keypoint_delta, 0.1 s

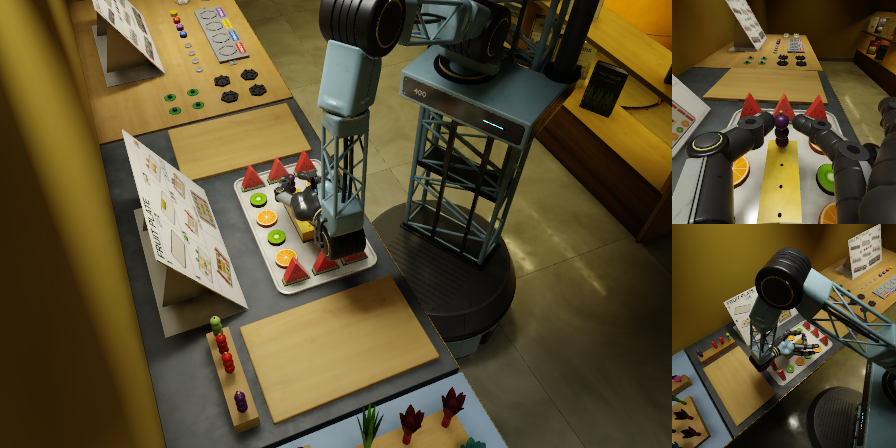R -98 1003 1031, -41 23 88, 91 4 41, 19, tips 0 -23 176, 30 109 168, 0 20 179, -30 109 168. Base. Camera 1129, 0 75 66, 100 0 0

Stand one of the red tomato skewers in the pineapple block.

R511472477488508492512509503t500494500i500510493m500507500r500511493 B500500500
